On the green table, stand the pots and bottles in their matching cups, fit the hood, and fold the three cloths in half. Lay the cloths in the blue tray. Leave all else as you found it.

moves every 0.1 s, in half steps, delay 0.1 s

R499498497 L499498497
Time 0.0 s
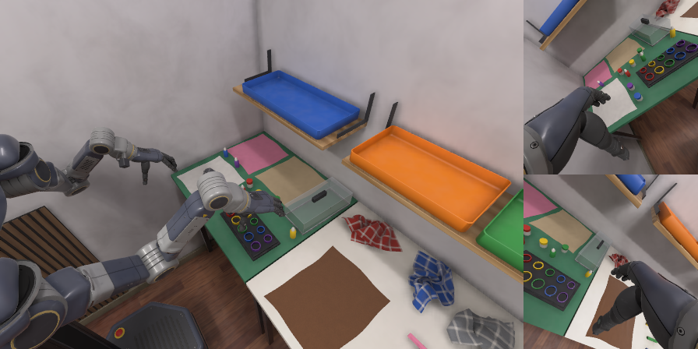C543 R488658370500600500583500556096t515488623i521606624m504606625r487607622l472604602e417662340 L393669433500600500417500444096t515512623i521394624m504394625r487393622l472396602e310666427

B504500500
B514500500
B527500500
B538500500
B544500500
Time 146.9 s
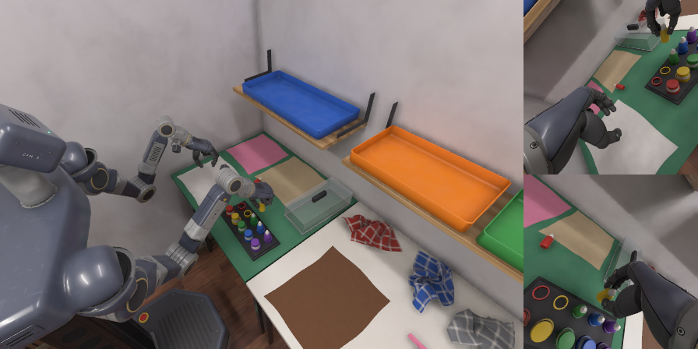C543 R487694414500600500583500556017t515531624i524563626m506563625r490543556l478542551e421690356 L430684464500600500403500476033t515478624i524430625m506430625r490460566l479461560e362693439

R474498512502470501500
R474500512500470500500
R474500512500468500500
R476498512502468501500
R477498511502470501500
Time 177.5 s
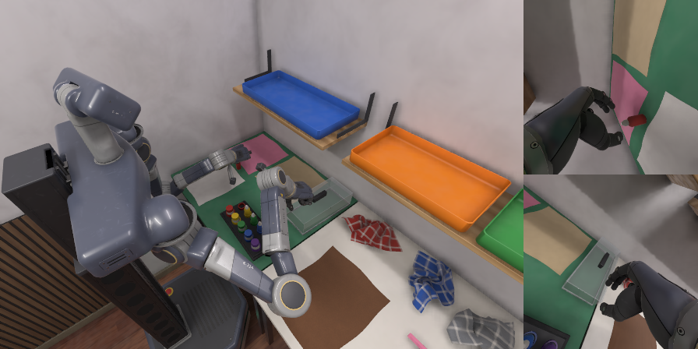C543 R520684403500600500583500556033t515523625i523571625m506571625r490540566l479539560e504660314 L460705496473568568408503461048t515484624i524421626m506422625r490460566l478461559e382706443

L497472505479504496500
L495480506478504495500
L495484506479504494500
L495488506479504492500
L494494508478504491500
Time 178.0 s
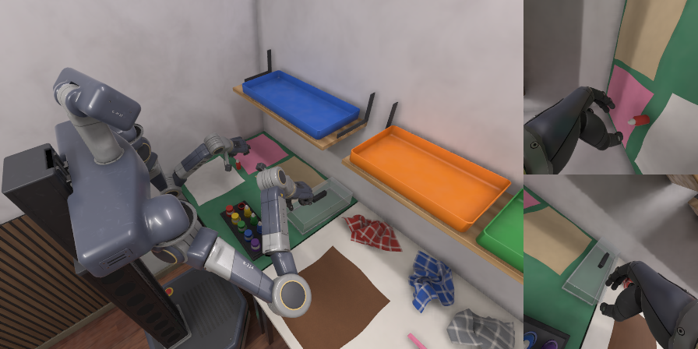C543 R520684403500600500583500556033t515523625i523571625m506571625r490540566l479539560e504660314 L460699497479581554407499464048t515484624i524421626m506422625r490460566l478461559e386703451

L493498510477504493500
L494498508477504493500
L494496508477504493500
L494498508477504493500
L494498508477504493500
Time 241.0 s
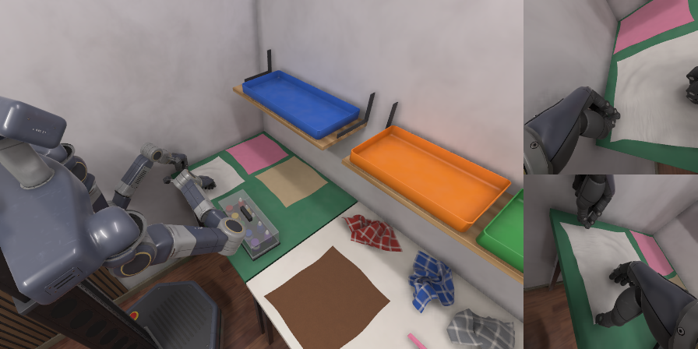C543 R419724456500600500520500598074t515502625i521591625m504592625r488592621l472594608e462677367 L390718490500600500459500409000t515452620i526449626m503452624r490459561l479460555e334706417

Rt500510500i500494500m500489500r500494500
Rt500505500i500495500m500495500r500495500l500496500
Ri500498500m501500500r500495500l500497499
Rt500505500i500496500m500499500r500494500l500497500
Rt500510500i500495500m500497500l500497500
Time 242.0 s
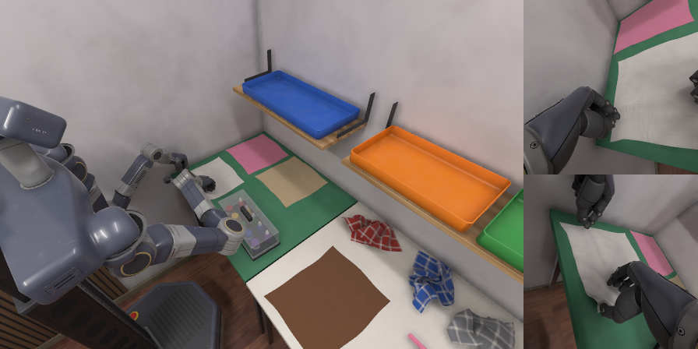C543 R419724456500600500520500598040t516522624i521574625m504580625r488574621l473576609e462677367 L390718490500600500459500409000t515452620i526449626m503452624r490459561l479460555e334706417

Rm500496500r500497500l500497500
Rt500499500r500498500
Rt500502500i500498500m500496500r500498500l500498500
Rt500507499i500495499m500495499r500498500l500498500 Lt498503502
Rt500508498i500495499 Lm500498501
Rt500507498i500495499m500495499r500498500l500498500
R499500497t500505499m500496500r500498500l500498500
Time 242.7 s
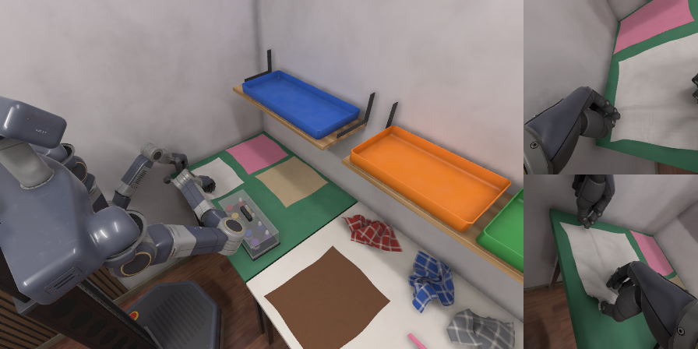C543 R419724456500600500520500598029t515527623i521568624m504574625r488569621l473571609e462677367 L390718490500600500459500409000t515452621i526449626m503452624r490459561l479460555e334706417

Ri500498500r500498500l500498500e504494502
Rt500502500i500498500m500497500r500498500l500498500
Rt500502500i500498500m500496499r500498500l500498500
Rt500502500i500498500r500498500l500498500
Rt500506499i500496500m500495500r500498500l500498500
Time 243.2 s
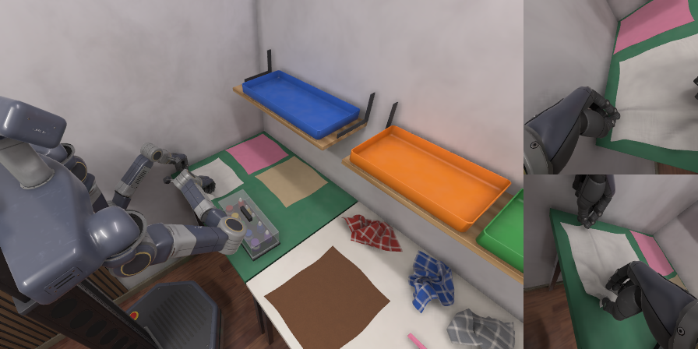C543 R419724456500600500520500598019t516533622i521564624m504570625r488565621l472567609e462676368 L390718490500600500459500409000t515452621i526449626m503452624r490459561l479460555e333706417

Rt501513496i500492498m500494499r500498500l500498500
Rt501514496i500491498m500494499r500498500l500497500
Rt501511496i500493498m500494499r500497500l500497500
Ri500495499m500496499r500496500l500496500
Rt501505499i500494499m500496500
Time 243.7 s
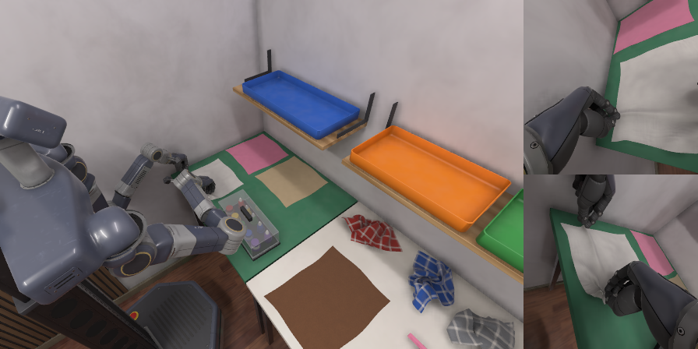C543 R419724456500600500520500598000t516547618i521556623m504562623r488561621l472563609e462676368 L390718490500600500459500409000t515452621i526449626m503452624r490459561l479460555e333706417

Rt501504499r500497500l500497500
Rt501505499i499494498m500497500r500497500l500497500
Rt501507498i499493498m500497500r500496500l500497500 Lt498504501
Ri499492498l500497500
Rt501507497m500497499r500498500
Rt502508497i500490497m500496499r500498500l501498500
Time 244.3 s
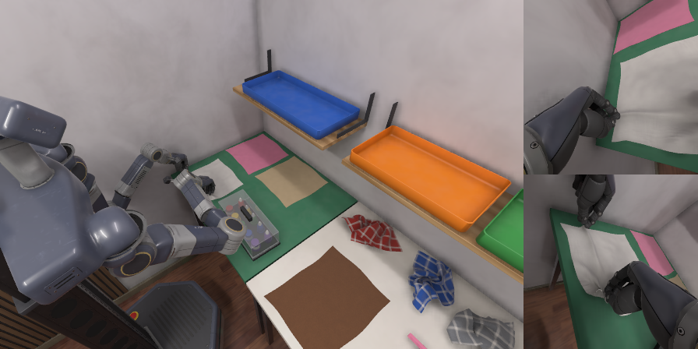C543 R419724456500600500520500598000t516548620i521555624m504558624r488555621l472558609e462676368 L390718490500600500459500409000t515452621i526449626m503452624r490459561l479460555e333706417

Rt502509497i500490496r500498500l501498500
Rr500498500
Rt502510496i499489496m501497499r500498500l500498500
Rm501496499
R499498497
R499494497t502511496r500499500l500499500
R500492500t502511495m500496498
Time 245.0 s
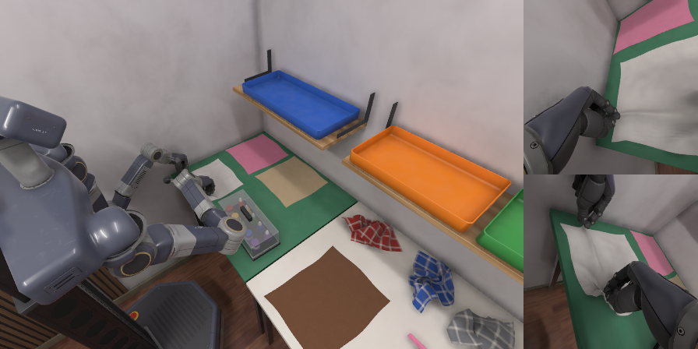C543 R419724456500600500520500598000t515548620i521554625m504555624r488552621l472554609e462676368 L390718490500600500459500409000t515452621i526449626m503452624r490459561l479460555e334706417

R500488500i499489495r500499500l500499500
R499488497r500499500
R499488497m500497499
R501488498l500499500
R501488498t500490505i499499501m500501502r500498500l500497500 Li499502499
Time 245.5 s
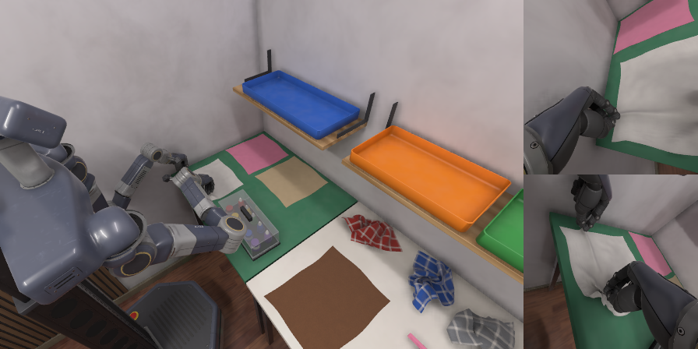C543 R419721456500600500520500598000t515549620i522554625m504553624r488551621l472553609e463676368 L390718490500600500459500409000t515452621i526449626m503452624r490459561l479460555e333706417

R499490497t500493505i499497501m500498502r500496500l500496500
R498492499t500495503i499495500m500497501
R498492499t501504499i499494498m500498499r500502500l500503500 Li499502500
Rt502515495i499490496m500496498
Rt501506498i500495498m500498499
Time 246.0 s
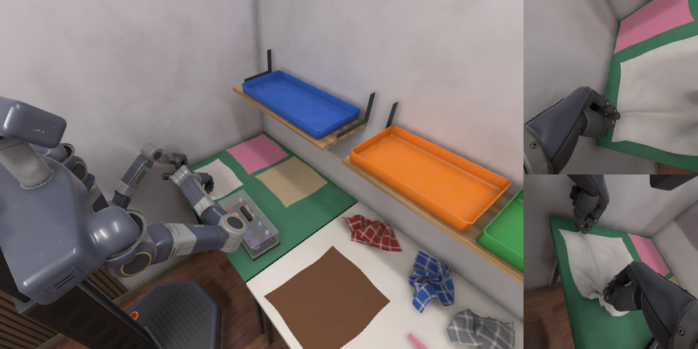C543 R419719456500600500520500598000t514543624i521552626m504552625r488549621l472551610e463675369 L390718490500600500459500409000t515452621i526449626m503452624r490459561l479460555e333706417

Rt501503499i500496499m500499500
Li500502499
R501498498t501499500i499500500m500503500r500504501l500503500 Lt498508502i501497501m500495501
R501496498500502500500t501485501i500514501m500512501r499516502l498514502 L501498498500502500500t498522504i501485503m499483503r500500502l500500502
R504492497500506500500t501473501i501527501m500523501r500526501l499524501 L503498499500504500500t498535503i501471502m499470503r500502503l500500503
R506490496500506500500t501471500i500526500m500524500r500527499l501525500 L504496502500506500500t500532500i499472500m499472500r500502504
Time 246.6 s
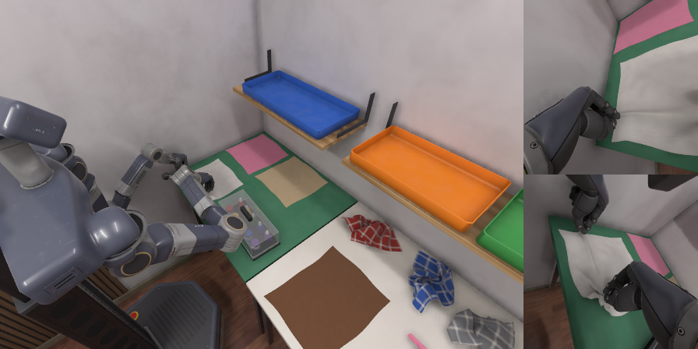C543 R419719456500600500520500598001t514540624i521555627m504556625r487557623l471558610e463675369 L391718490500600500458500409001t513461623i526445627m503445625r490459561l478460556e334706417

R508490497500508500500i499517498r501516498 L504496502500508500500t501519499i498481498m501481499r500500502l500500502
R510488498500512500500t500491499i499508498m500510499r500508499l502510498 L506496501500512500500i498491498m502492499r500500502
R513488497500516500500 L508496502500514500500t501502500m503497499r500499501
R515490496502518501500 L508494502501514498500t500500501
R517492497502518501500 L510494503503516499500t500499500i500500499m501500500
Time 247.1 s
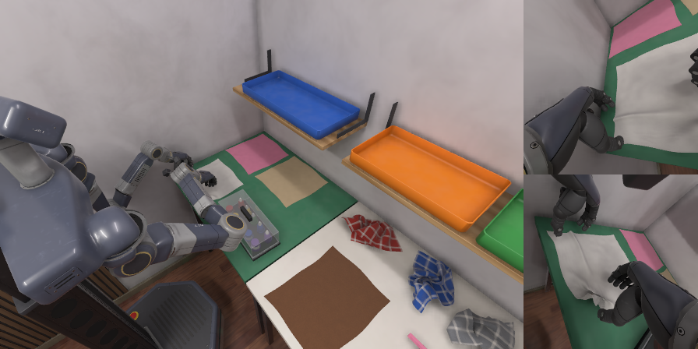C543 R422716456500600500530500595056t515511624i521583625m504582625r487583622l473585609e463674369 L392717491500600499450499413060t514492624i524417626m504416625r490460565l478460559e334706420

R519496498502518501500 L512494504502518501500r500500501
R521500499502520501500 L513496506500516500500t501499500
R521502499499520502500 L514496507500516500500t501499501i499500500m501501500
R521502499499520502500 L518496509500516500500
R521502499502520501500e499498502 L520498510500514500500
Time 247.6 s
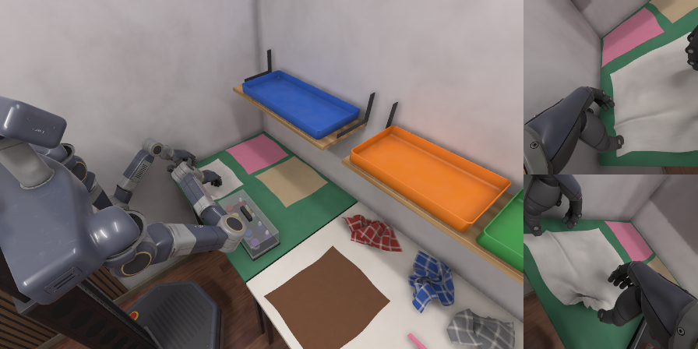C543 R427715456498600501547500588058t515510624i521583625m504583625r487584622l473586609e462676369 L396716493500600500437500422059t514491624i524417625m505416625r490460566l478460559e334705424

R519504498502520501500 L521500513500514500500
R521502499502520501500 L521500513500512500500
R518502500502518501500 L520500510501510498500
R516502499501516503500 L518500509501508498500
R514502498501514503500 L515500510500508500500
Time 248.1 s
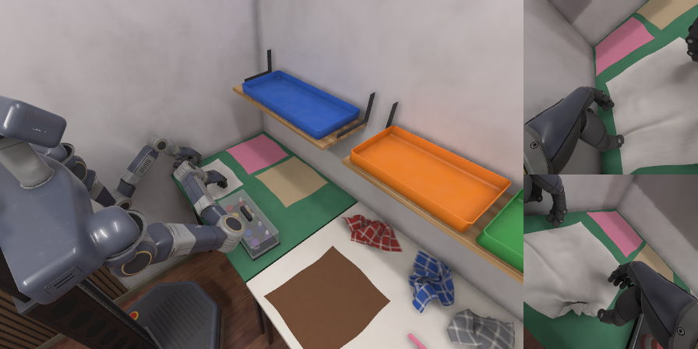C543 R432716457498600503563499578058t515510624i521583625m504583625r487584622l473586609e461676369 L401717496500600500428500431058t515490625i523417626m506417625r490460566l478460559e335702430

R514500498500514500500 L513500509500506500500
R512500499500512500500 L513500506500504500500
R507500499502508501500 L511500505500504500500
R505500498502506501500 L508498502500504500500
R505500498500504500500 L504498500
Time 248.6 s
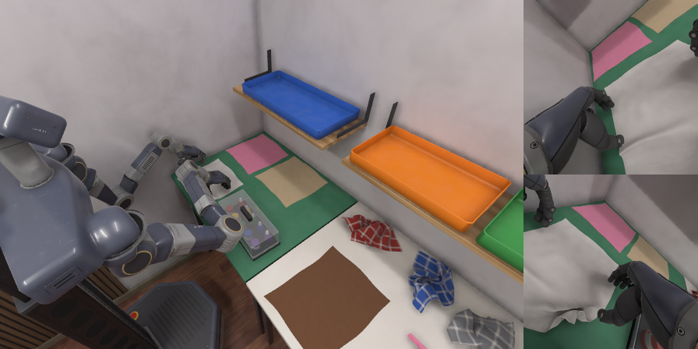C543 R436717457496600504572500570058t515510624i521583625m504583625r487584622l473586609e460677370 L405717499500600500424500435058t515490625i523417626m506417625r490460566l478460559e336701434

L502498501501502498500
R501498498500502500500
hold
hold
hold
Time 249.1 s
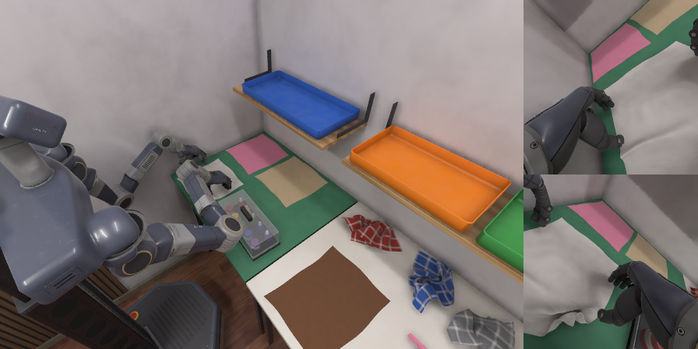C543 R437717457496600504574500568058t515510624i521583625m504583625r487584622l473586609e460677370 L406717500500600500423500436058t515490625i523417626m506417625r490460566l478460559e336700435

Lt500501500i500498500
Lt500506501i500492501m500496501r499500503l501501502
Lt500514500i499486501m499488501r499497528l502503517
Lt500518499i498482499m498481500r496469552l499489540
Lt500515497i498489498m498482499r496438547l493455545
Li499493498r497440523l492435523
Lr502470503l493450501
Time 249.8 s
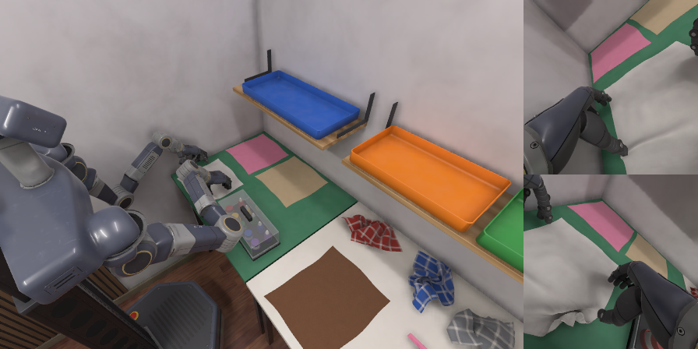C543 R437717457496600504573500568058t515510624i521583625m504583625r487584622l473586609e460677370 L406717500500600500423500436096t515509624i522398625m504398626r486430620l477447602e336700435

Lt500501500r502487498l500480494
Lr501494499l501493496
hold
Ll499495497
Lt500498501i499505501m500503500r500502500l499503502
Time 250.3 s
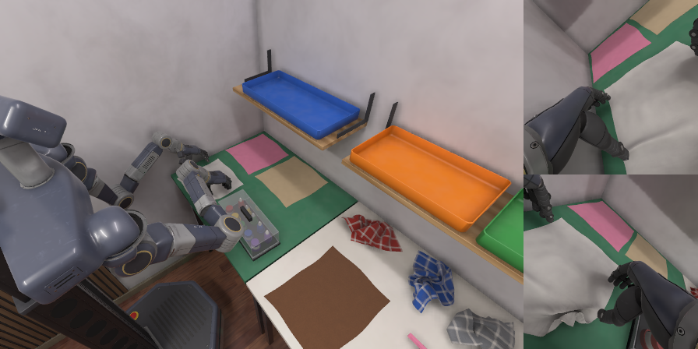C543 R437717457496600504573500568058t515510624i521583625m504583625r487584622l473586609e460677370 L406717500500600500423500436096t515512623i522394624m504394625r488393622l473399604e336700435

R499500497 L499500497t500490501i499514501m500511500r500511500l500511505
R499504497 L499504497t500488501i500514501m500512500r500512500l500510505
R499506497 L499506497t500487501i500511500m500512500r500511500l500509503
R501508498 L499508497i500509500m500512500r500511500l500504501
R501510498 L499510497i500504500m500510500r500510500l500503500
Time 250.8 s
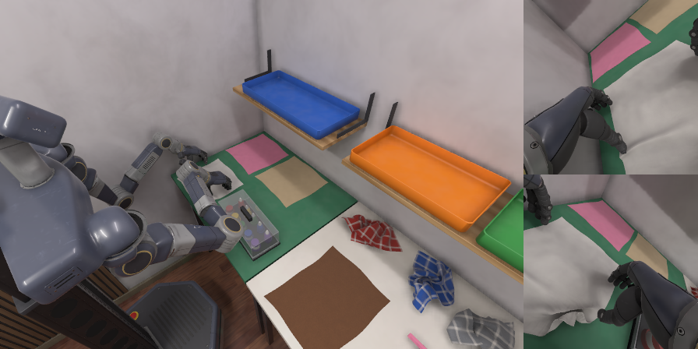C543 R437718457496600504573500568058t515510624i521583625m504583625r487584622l473586609e460677370 L406718500500600500423500436077t515500626i521410626m504406625r488406622l473411609e336701434

R499512497 L501512498t500497498i500504500m500505500r500504500l500500499
R499512497 L501512498t500503500i500501500m500501500r500503500l499499499
R501512498 L499510497t501495500i500506500m500503500l499497498
R501510498e503498499 L499510497t500497500i500501500m500501500l499497498
R499510497 L499510497t500498500l499496498
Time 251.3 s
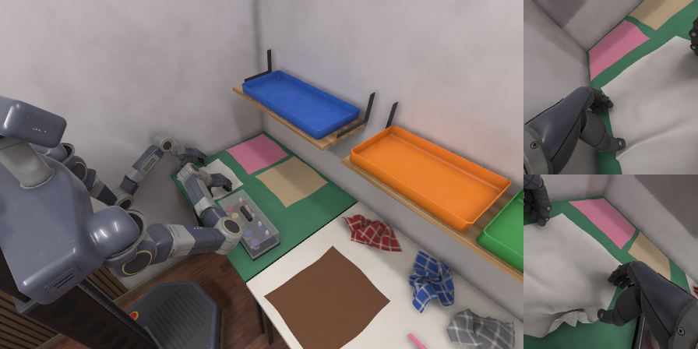C543 R437721457496600504573500568058t515510624i521583625m504583625r487584622l473586609e459679369 L406721500500600500423500436064t515496625i521417626m504416625r488415622l473418611e336701433

R499508497 L501508498t500497500l499496498
R499508497 L501506498t500494500i500503500m500502500l499496498
R498506499 L499506497t500501500i500499500m499500500l499495498
R498504499 L499504497t500500499i500499500m500499500l499497498
Lm500499500
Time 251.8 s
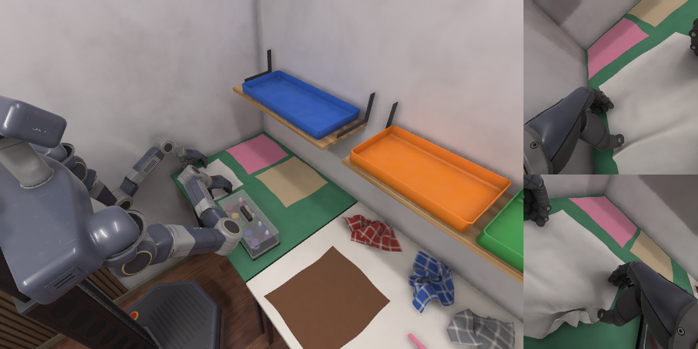C543 R437724457497600504573500568057t515510624i521583625m504583625r487584622l473586609e459679369 L406724500501600500423500436056t515489625i521419626m504417625r488416622l473417611e336702432

Ll499497499
Rm500501501
hold
Rt500504500i500497500m500498501r500498500l500497500 Lt500496500i500502499m500502500r500502500l499494498
Rt500512500i500489500m500490500r500489500l500489500 Lt500488500i500510500m500511500r500511500l499503498
Rt500512500i500488500m500488500r500488500l500488500 Lt500487500i500512500m500512500r500512500l499504498
Rt500511500i500488500m500495500r500488500l500489500 Lt500489500i500512500m500512500r500512500l500505498
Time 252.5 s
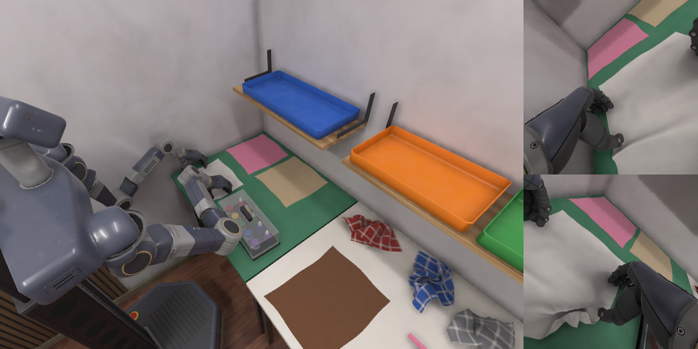C543 R437724457497600504574499568050t515515624i521579625m504582625r487580622l473581609e459679369 L406724500501600500423501436051t515486624i521421625m504419625r488420622l473417611e336702432

Rt500505499i500497499m500498499r500496499l500496500 Lt500497500i500505500m500505500r500506500l500509499
Rt501513497i500494499m501494499r500497500l500497500 Lt500498500i500504500m500505500r500504500l500505500
Rt502520494i500490497m501490498r500498500l500498500 Lt500497500m500505500l500506500
R499502497
Rt501511497i500493499m500492499r500496500l500496500 Lt500495499i500504499m500503499r500504500l500507500
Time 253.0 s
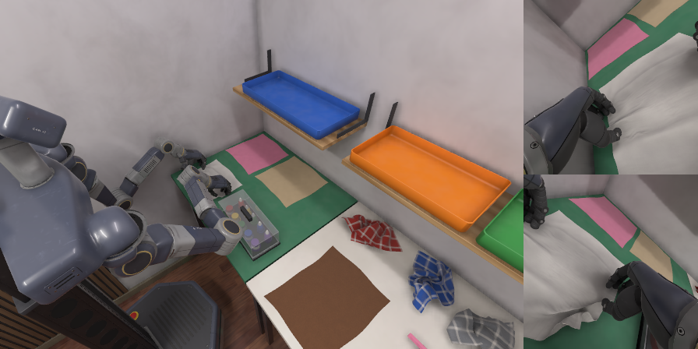C543 R437724457497600504573500568019t516535621i521564624m504573625r487569622l473571609e459679369 L406724500501600500423501436031t515477624i521432625m504428626r488432622l472428609e336702432

Rt500506499i500496500m500495500r500496500l500496500 Lt501486497i500509498m500505498r500505500l500506500
Rt500502500m500496500r500496500l500495500 Lt502479494i500512497m500507498l500505500
Rt498481506i500509503m500501502r500502500l500502500 Lt501484495r500503500l500503500
Rr500504500l500504500 Lt500495498i500504499m500505499r500503500l500503500
Rm499502502 Lt499505502i500499501m500502500r500504500l500503500
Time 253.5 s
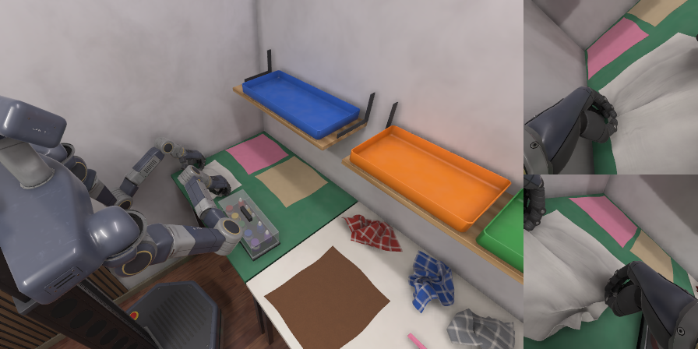C543 R437724457497600504573500568006t516541621i521560624m504566624r487564622l472566609e459679369 L406724500500600500423500436002t517457619i521444623m504435624r488437622l472436609e336702432

Ri500503500 Lt499508504i500498502m500501501l500503500
Lt499507503r500503500
R501500498m500502501 Lm500501501l500502500
Rt500499500m500503501 Lt500501500i500501500m500502500r500503500l500503500
hold
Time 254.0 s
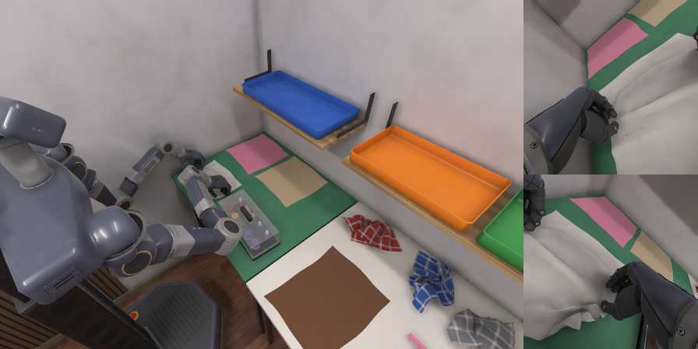C543 R437724457496600504573500568025t515527624i521567625m504566625r487568622l472570609e459679369 L406724500501600500423500436010t515465623i521443624m504437625r488442622l472440609e336702432

hold
hold
R499500497501500498500m500503502 Lt500501501i500499501
Rm500504502 Lt500502501
R499502497501500498500 Lt500502501
R499504497502500496500 Lm500500501r500501500l501501500
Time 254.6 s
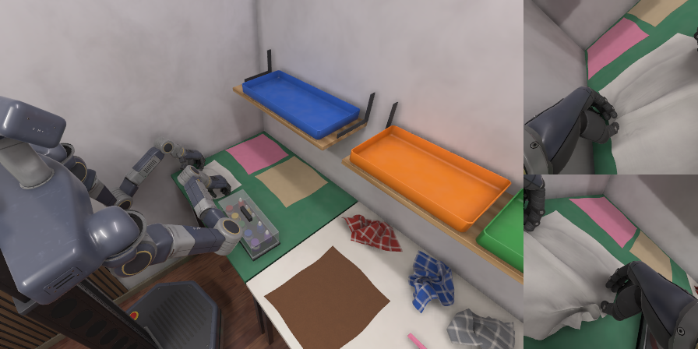C543 R436724457497600504573499568026t515526624i521568625m504567626r487568622l472570609e459679369 L406724499501600500423500436010t515466623i521443625m504439624r488444622l472442609e336702432

R499506497502500496500
R499506497502500496500 Ll500501500
Lr500501500l500501500
R498508499501500498500m500503500
hold
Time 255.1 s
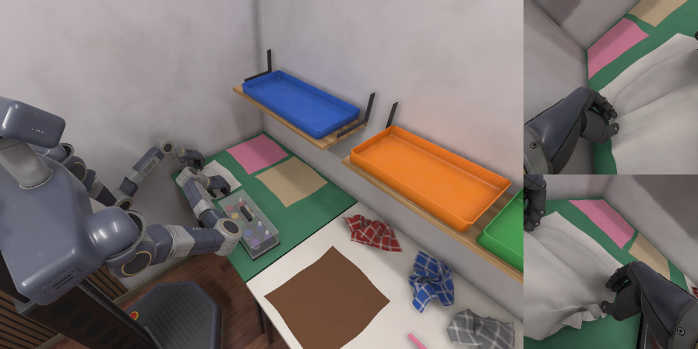C543 R436724457500600506573496568026t515526624i521568625m504568626r487568622l472570609e458679369 L406724499501600500423500436010t515467624i521443625m504439625r488446622l472444609e336702432

Rm500501500
R501508498m500498499
hold
Rt501503500i500496500m500494499r500495500l500496500
Rt501504500i500495500m500495500r500494500l500495500
Ri500495500m500495500r500494500l500495500
Rt501500500i500495500m500495500r500494500l500494500
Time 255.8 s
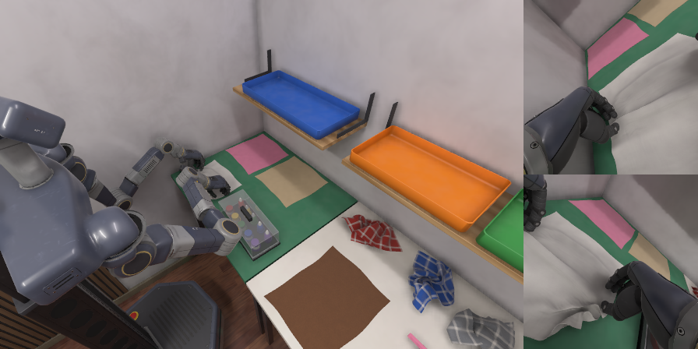C543 R436724457500600506573496568023t514527624i521564625m504565625r487564622l472567609e458679369 L406724499501600500423500436011t515467624i521443625m504439625r488446622l473444609e336702432

Ri500495500m500495500r500494500l500494500
Ri500495500m500495500r500494500l500494500
Ri500495500m500495500r500494500l500494500
Ri500495500m500495500r500494500l501494500
Ri500494500m500495500r500494499l501494500
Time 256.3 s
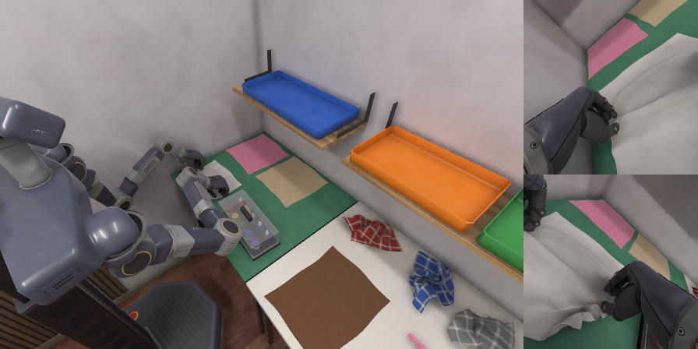C543 R436724457500600506573496568016t515526624i521557626m504557625r487555622l472557609e458679369 L406724499501600500423500436010t515467624i521443625m504439625r488446622l473444609e336702432

Ri500494500m500495500r500494499l500494500
Ri500494499m500495500
Ri500495499m500494500
Rt501509499m500498499
Rt502523494i499491496m501495497
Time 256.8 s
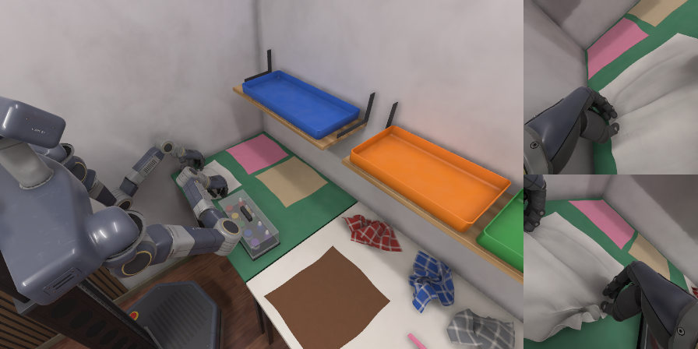C543 R437724457501600506573496568009t515525624i521548625m504551626r487547621l472550610e458679369 L406724499501600500423500436010t515467624i521444625m504439625r488446622l473444609e336702432

Rt503533488i498485493m501492495
Rt504533486i498486493m501492496
R501504498i498485492m500494497
Rt505525488i498484491m500494497
Rt505525488
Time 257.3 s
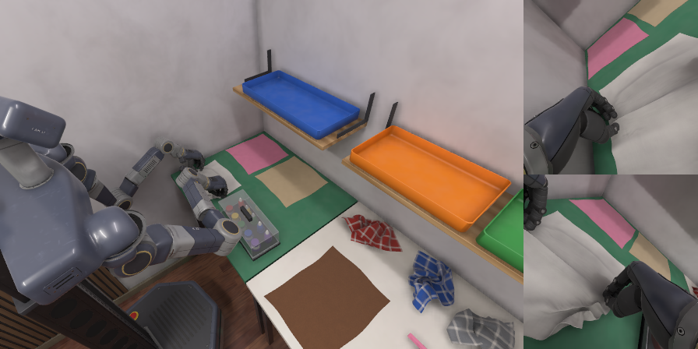C543 R436724457500600506573496568000t514540622i521546624m505545623r487547621l472549610e458680369 L406724499501600500423500436010t515467624i521443625m504439625r488446622l473444609e336702432

hold
Ri498484492m501494498
hold
Rt505525488
Rt505525488m502494497
Ri498483491
